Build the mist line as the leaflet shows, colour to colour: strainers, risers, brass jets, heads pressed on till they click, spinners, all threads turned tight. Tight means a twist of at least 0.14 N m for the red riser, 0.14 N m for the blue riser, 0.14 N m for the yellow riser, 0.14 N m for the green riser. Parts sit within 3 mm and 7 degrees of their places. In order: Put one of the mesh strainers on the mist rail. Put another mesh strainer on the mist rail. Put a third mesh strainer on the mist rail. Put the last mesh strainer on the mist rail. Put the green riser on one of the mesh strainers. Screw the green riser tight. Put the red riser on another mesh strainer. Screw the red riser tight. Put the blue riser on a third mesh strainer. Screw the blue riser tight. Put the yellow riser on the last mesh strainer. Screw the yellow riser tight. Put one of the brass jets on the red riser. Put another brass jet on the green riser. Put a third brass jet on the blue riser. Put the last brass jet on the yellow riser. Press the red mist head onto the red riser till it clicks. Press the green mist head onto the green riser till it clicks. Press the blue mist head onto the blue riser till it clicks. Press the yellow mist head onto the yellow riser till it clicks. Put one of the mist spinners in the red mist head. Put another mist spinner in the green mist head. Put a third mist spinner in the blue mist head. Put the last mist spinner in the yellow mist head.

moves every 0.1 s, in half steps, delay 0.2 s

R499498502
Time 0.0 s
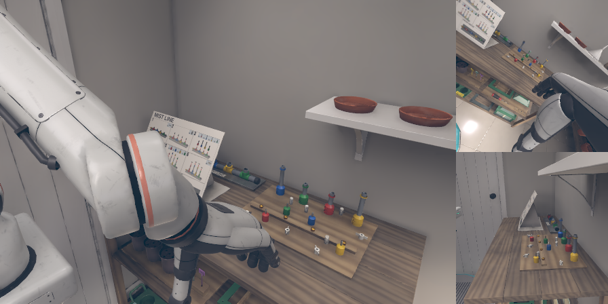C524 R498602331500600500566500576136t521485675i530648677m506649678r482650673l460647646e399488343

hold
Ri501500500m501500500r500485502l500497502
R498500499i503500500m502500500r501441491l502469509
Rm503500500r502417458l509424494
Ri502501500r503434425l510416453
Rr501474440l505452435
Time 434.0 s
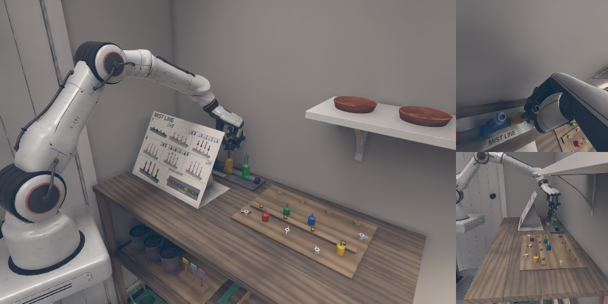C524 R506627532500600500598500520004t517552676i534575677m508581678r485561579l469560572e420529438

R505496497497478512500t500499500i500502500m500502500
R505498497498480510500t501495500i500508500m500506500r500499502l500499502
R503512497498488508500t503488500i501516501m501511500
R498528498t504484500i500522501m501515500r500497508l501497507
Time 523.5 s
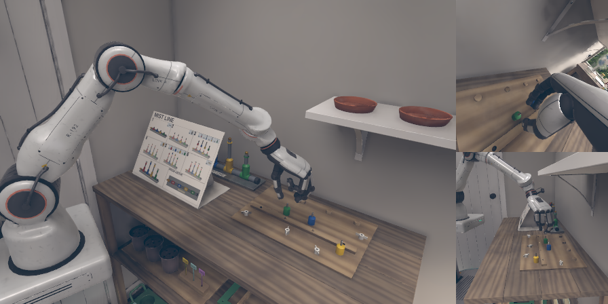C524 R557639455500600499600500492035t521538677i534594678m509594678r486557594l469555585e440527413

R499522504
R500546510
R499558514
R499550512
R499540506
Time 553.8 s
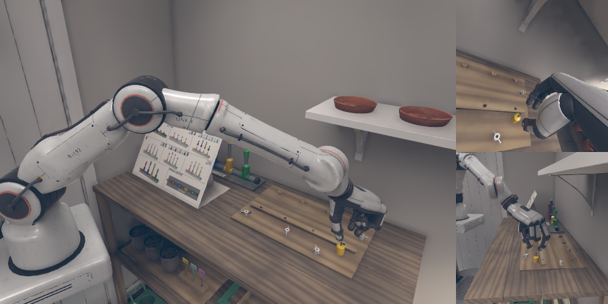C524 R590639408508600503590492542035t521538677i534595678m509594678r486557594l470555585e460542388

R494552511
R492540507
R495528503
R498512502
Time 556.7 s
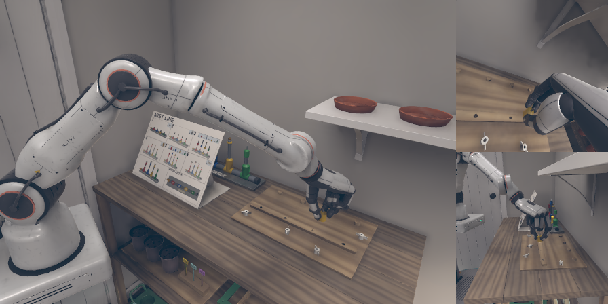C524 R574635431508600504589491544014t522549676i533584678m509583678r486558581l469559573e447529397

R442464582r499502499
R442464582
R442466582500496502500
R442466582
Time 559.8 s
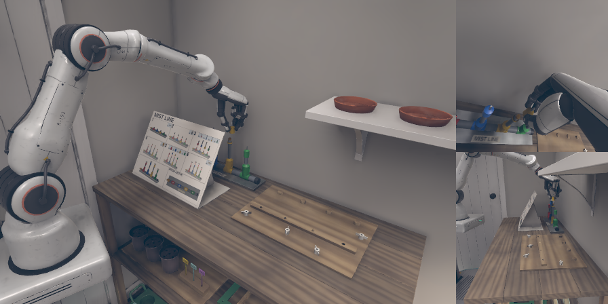C524 R508604529507600505584491554014t522549676i533584678m509583678r485561579l469559572e416519424

hold
hold
R493514503500500498500
R488528510
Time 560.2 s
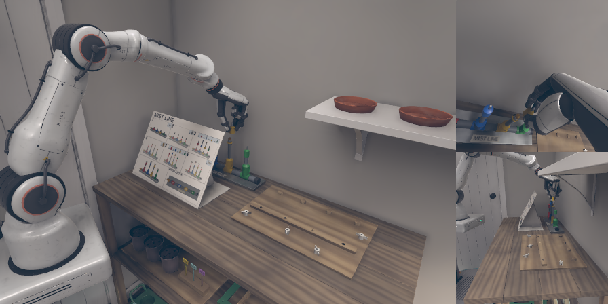C524 R508604529507600505584491554014t522549676i533584678m509583678r485561579l469559572e416518424

R488532510
R493524505
R498520500
R501518496
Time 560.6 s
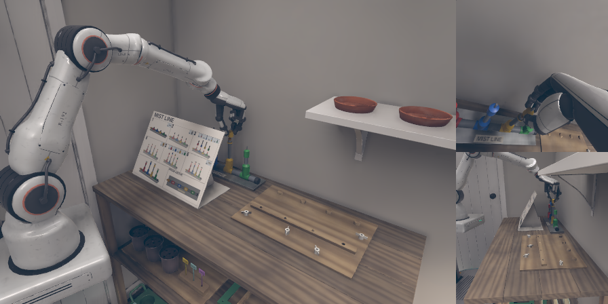C524 R506610531508600505584491554014t522549676i533584678m509583678r485561579l469559572e416519425

R501516496
R499514496
R499510496
hold
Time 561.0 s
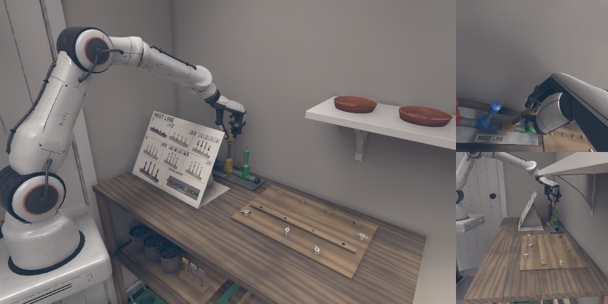C524 R506613531508600505584491554014t522549676i533584678m509583678r485561579l469559572e417520427

hold
R500514498t504526491i498487496m499487494l500500501
R500522498t504531488i498485494m499485493
R499528496t504532488m499484493
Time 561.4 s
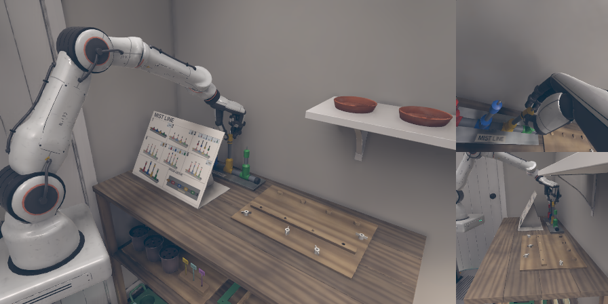C524 R506614531508600505584490554014t522549676i533584678m509583677r485561579l469559572e417520427

R501532496m499485493l501500500
R501538496
R503538497
R501524494
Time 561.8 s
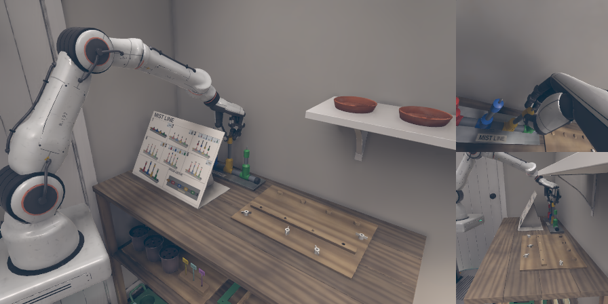C524 R506616531508599506583490554012t522549676i534583677m509582676r485561579l469559572e417521427

R501514496
R501512496
hold
hold
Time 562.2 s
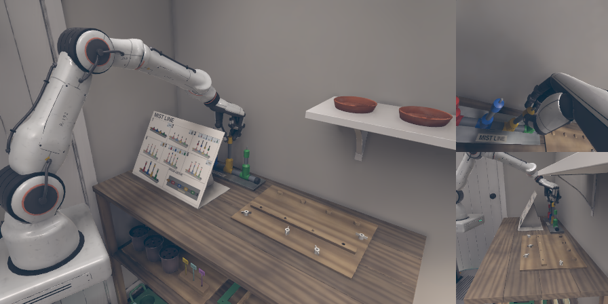C524 R506616531508600505583490554012t522549676i535583677m509582677r485561579l469559572e417521427

hold
Rt501517495i498493498m499493497
R503512495498498500500t500501500i500499500m500499500l500500501
Rt500499500i500501500m500501500l500500501
R501512494500498500500t500499500i500502500m500502500l501500500
R501508496t500499500i500502500m500502500l501500500
R501496496500496500500t500498500i500502500m500503500
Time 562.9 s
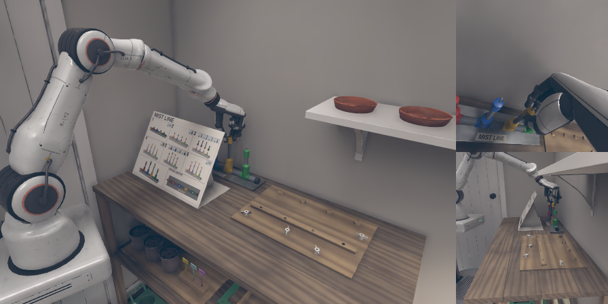C524 R506618531508600505583490556017t522546677i535585677m509584677r485561579l468559573e417521427

R499476496t499493499i500508500m500508500r500497504l501498503
R498456498t499492500m500508501r501496505
R498446500t499496500i499505501r500498508l501498508
R501448494r500499506l500499505
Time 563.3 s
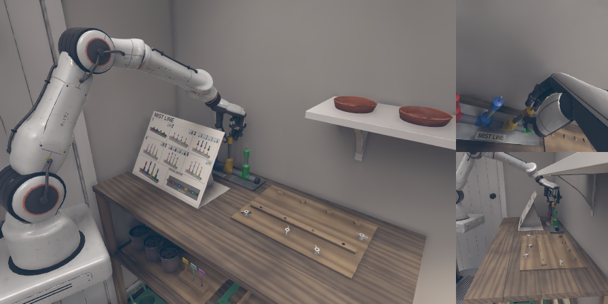C524 R506615531508600505582491557028t522541676i535591677m509590677r485559582l469558574e417520427

R515462479500506502500t500501500l500499503
R529474459500512502500r500500503l501500502
R544494438500516502500m500501500r500500503l501500502
R555510424500520502500r500500503l501500502
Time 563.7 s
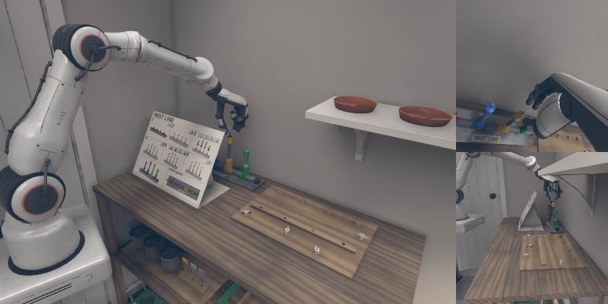C524 R508605528508600504583491554033t521539677i534594678m509593678r486557589l469556580e416519424

R563522417500524502500r500500503l500500502
R561524417498524502500l501500502
R559524416498522502500
R556524418498522502500l501499501
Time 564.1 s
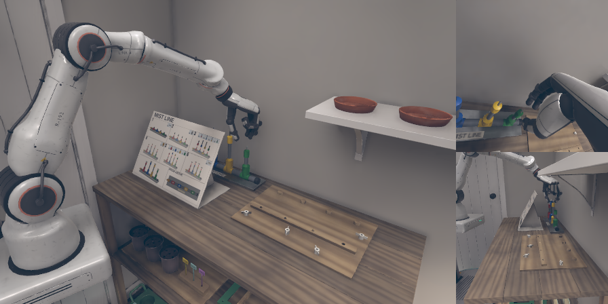C524 R521608512507600503591493541033t521539677i534594678m509594678r486557593l469556583e418518420

R555526414498524502500
R549528412498524502500
R546528410498524500500
R542526409498522500500
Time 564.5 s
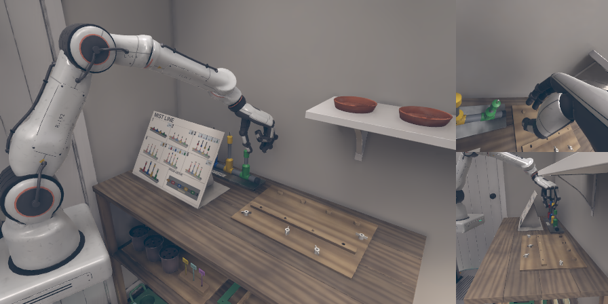C524 R534615491505600501597495522033t521539677i534594678m509594678r486557594l470555585e423518416

R538526406500524502500
R535526405500524502500
R529526402498522502500
R527526403498522502500
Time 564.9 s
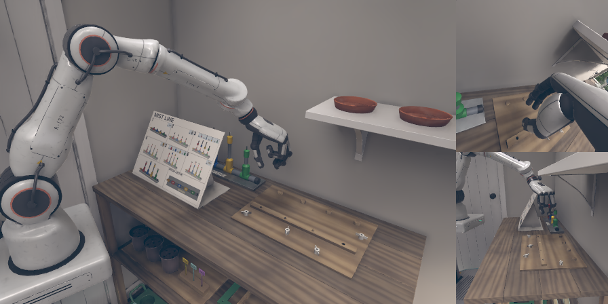C524 R543621471503600501600497504033t521539677i534594678m509594678r486557594l470555585e426518412

R522526405498524502500
R521530402498524502500
R519532402498522502500
R518538406500520502500
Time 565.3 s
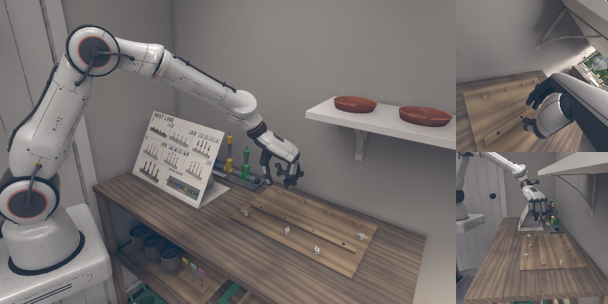C524 R547627452502600500599499489033t521539677i534594678m509594678r486557594l470555585e428518409

R518550416500520500500
R515560428498518500500
R507560457
R502546482498504500500
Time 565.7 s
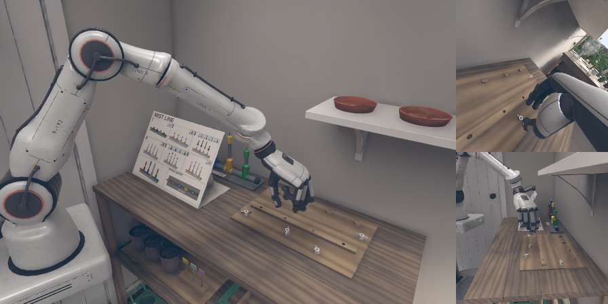C524 R552638431500600500596500473033t521539677i534594678m509594678r486557594l470555585e434521405

R498526498
hold
hold
hold
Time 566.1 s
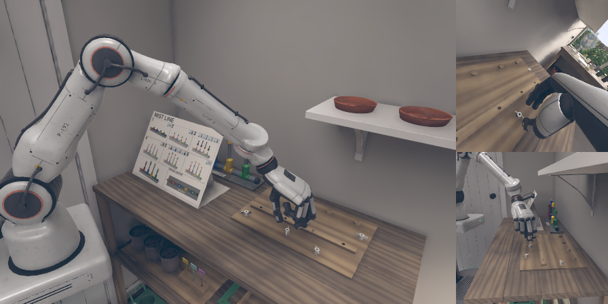C524 R552645429500600500596500471033t521539677i534594678m509594678r486557594l470555585e438523405

hold
R498498500
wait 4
R498498502
hold
hold
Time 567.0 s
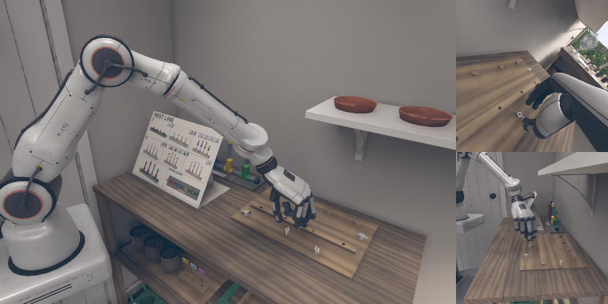C524 R552645429500600499596500471033t521539677i534594678m509594678r486557594l470555585e437523405

hold
R499516504
R500534510
R501542515
R501538513
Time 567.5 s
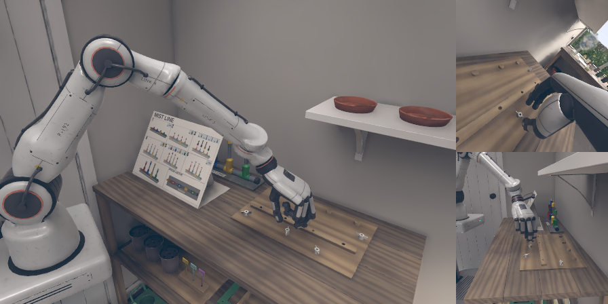C524 R552646430500600499596500471033t521539677i534594678m509594678r486557594l470555585e438524406

R501528506
R500520502
hold
R498502500
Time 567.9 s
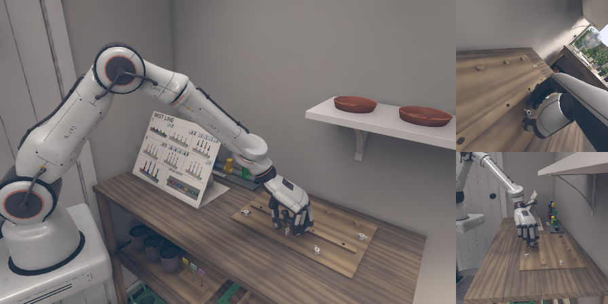C524 R553656432500600499596500471033t521539677i534594678m509594678r486557594l470555585e443528409

hold
hold
Rt500505500i500494500m500495500
hold
Rt500505500i500494500m500495500
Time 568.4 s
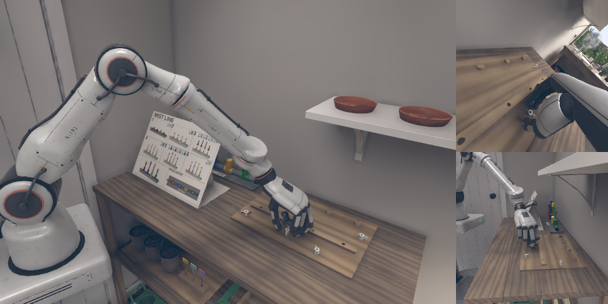C524 R553656432500600500596500471031t521540677i534592678m509593678r486557594l470555585e443528409

R498500498t500505500i500494500m500495500
Rt500505500i500494500m500495500
Rt500505500i500494500m500495500
Rt500506500i500494500m500495500
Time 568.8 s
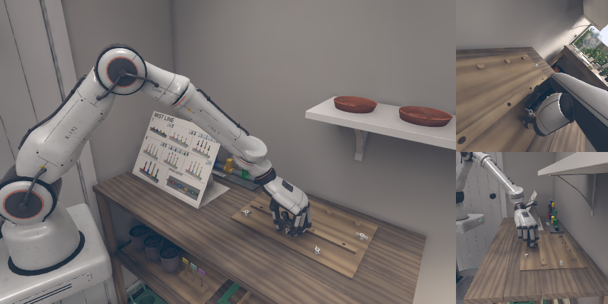C524 R553656432500600500596500471018t521545677i534583678m509585678r486557594l470555585e443528409

Rt500506499i500493499m500495500
Rt500507499i500493499m500495500
Rt500506500m500495500
Rt500503499i499500500m500499499
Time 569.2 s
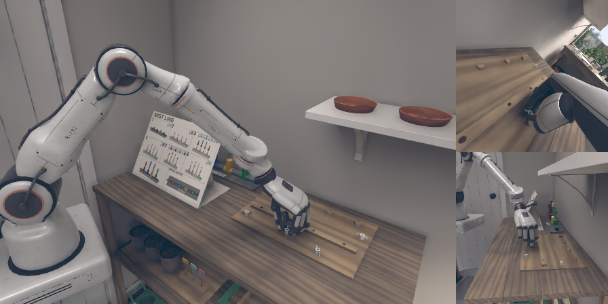C524 R553656432500600500596500471007t521550677i534576678m509580678r486557594l470555585e443528409

Rt501506498i499499499m500498498r500500497l500501498
Rt501508497i499498499m500497498r500500496l501500496
Rr500500496l501501496
R498490498t501508498i499496499m500496498r500500496l501501496
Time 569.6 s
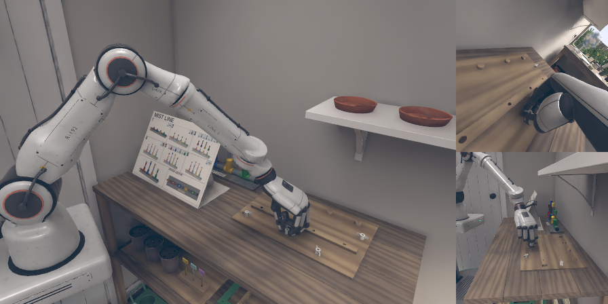C524 R553656432500600500596500471005t521551677i534575678m509579678r486557592l470556583e443528409

R498472498m500495498r500500496l501501496
R500444502500498500500r500501496
R498422508500496500500r500501496l500501497
R498408518500494500500
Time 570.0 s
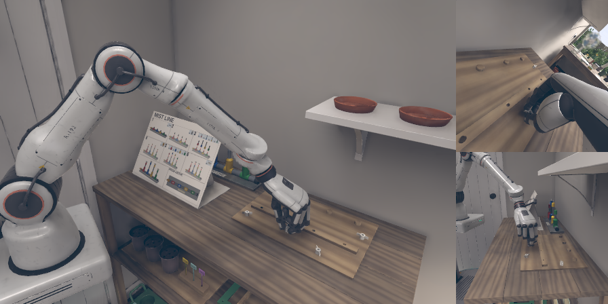C524 R553651432500600499596500471004t521551677i534575678m509579678r486557586l470557577e440526408

R499402533500490500500r500501496l500501497
R499406551500482500500
R500416569500476500500r499501497l500501498
R499434582500474502500
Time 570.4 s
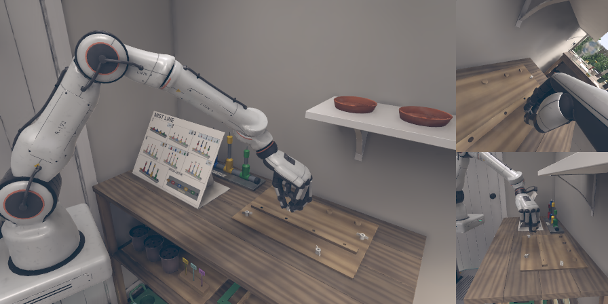C524 R553633438501600499597499477004t521551677i534575678m509579678r486558582l470558574e434521406

R499446592502470502500r499502498l500501499
R492458596502468500500
R482464596502470500500
R467468595502472500500
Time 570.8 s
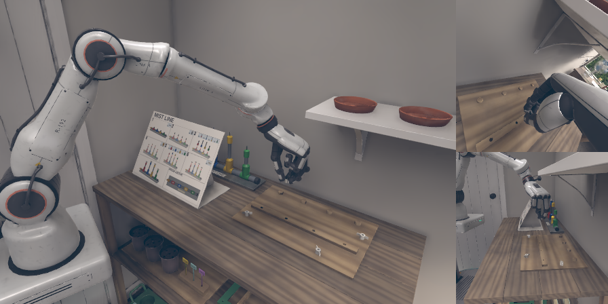C524 R553619456500600499600500498004t521551677i534575678m509579678r485560580l469559573e432520409

R458472593502474498500
R447472593502476498500
R442474590502480500500
R439476585502480500500
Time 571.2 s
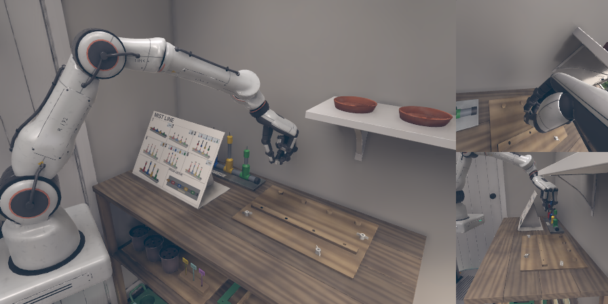C524 R544612480501600499598500521004t521551677i534575678m509579678r485560580l469559572e428520414

R436480580502482500500
R430480579502484502500
R428482579502484502500
R429482575502484500500
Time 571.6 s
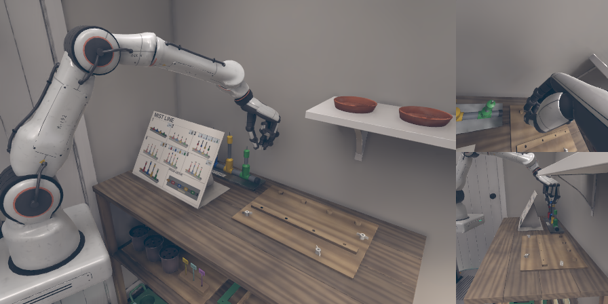C524 R530608499501600499594500534004t521551677i534575678m509579678r485560580l469559572e423519418

R427482574502484500500
R425482572502484502500
R423484574502486502500
R423486572502486500500
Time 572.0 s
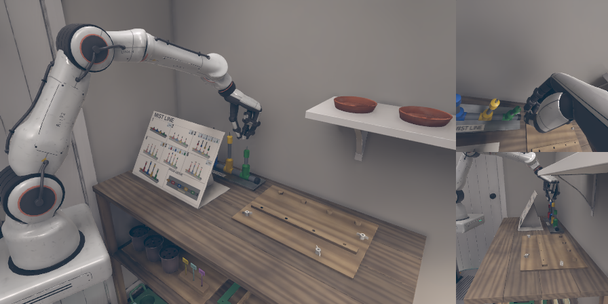C524 R517604514501600499590500544004t521551677i534575678m509579678r485560580l469559572e419518421

R423486572502486500500
R423486572502486502500
R423488574502486502500
R423492574502486500500
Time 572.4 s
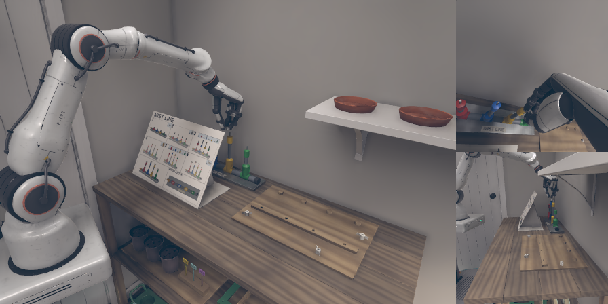C524 R498601532501600499584500554004t521551677i534575678m509579678r485560580l469559572e414519426

R424496570502486500500
R424502570502486502500
R428510569502486502500
R442526553502490500500
